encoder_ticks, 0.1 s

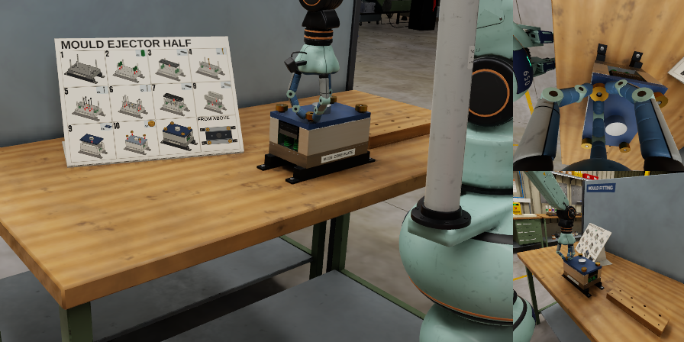R joints -13 7 126 -1 43 33, 352 82 1049, -1 0 -100, 94 -33 -1, 19, tips 0 -18 145, 17 9 146, -14 8 144. Torso joints 318. Base. Camera -540 973 1380, 72 -60 -35, -63 -78 4
1900,2124,3483,2038,2542,2422,19,0,-18,145,17,9,146,-14,8,144,318,0,0,2048

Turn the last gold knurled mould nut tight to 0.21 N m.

1897,2122,3486,2031,2539,2771,4,0,5,131,-16,-8,121,15,-8,123,318,0,0,2048
